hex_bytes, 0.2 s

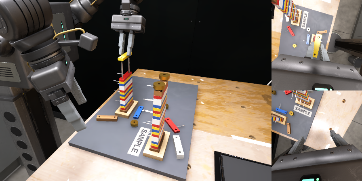R -124 218 313, 28 96 7, 24 0 -97, 89. L -39 175 609, -13 93 -35, -94 0 35, 19. Base. Camera 436, 0 48 88, 100 1 0

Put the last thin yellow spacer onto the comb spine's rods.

8008008008008008003107BE7FB8AC800800800EB7800800800
